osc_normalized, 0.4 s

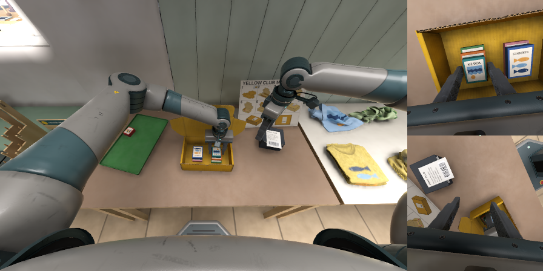R 509 -255 1070, 0 0 -100, -75 67 0, 72. L 532 -71 866, 0 0 -100, 3 100 0, 59. Base. Head 0 53. Camera 131 -2 1546, 60 0 -80, 0 -100 0

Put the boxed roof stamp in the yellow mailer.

[0.002, -0.001, -0.001, 0.000, 0.000, 0.000, -0.13, 0.001, 0.010, 0.097, 0.000, 0.000, 0.000, 0.07, 0.000, 0.000, 0.000, 0.000, 0.000]
